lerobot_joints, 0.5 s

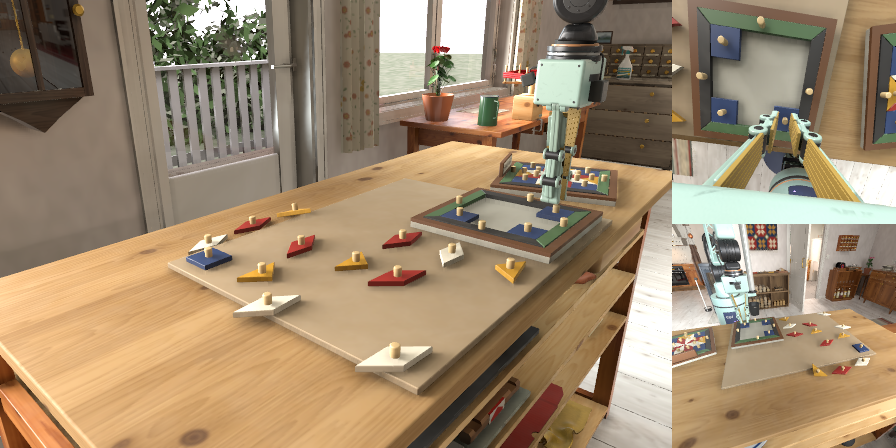R joints -16 24 141 0 15 15, 480 127 908, 0 0 -100, 0 -100 0, 23. Torso joints 84. Camera 152 1123 1198, 63 -70 -35, -75 -67 -2
{"j1.pos": -15.7, "j2.pos": 23.7, "j3.pos": 141.4, "j4.pos": 0.5, "j5.pos": 14.7, "j6.pos": 15.5, "grip.pos": 13, "t1.pos": 84.2}

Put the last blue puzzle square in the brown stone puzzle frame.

{"j1.pos": -23.4, "j2.pos": 25.9, "j3.pos": 129.3, "j4.pos": 0.3, "j5.pos": 24.8, "j6.pos": 23.4, "grip.pos": 32, "t1.pos": 84.2}
